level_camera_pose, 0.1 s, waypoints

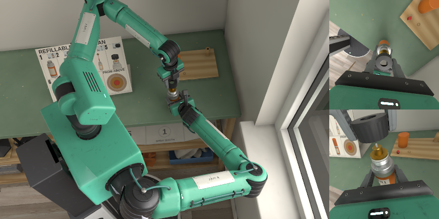R -56 1235 826, -40 42 81, 90 1 44, 57. L -57 1126 830, 0 100 0, 84 0 54, 45. Base. Camera 1327, -7 85 52, 100 8 0
R486809457460542581590501544057 L486781457500600500584500554045 B500500500

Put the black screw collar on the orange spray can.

R486809457460542581590501544047 L486781457501600500585500553035
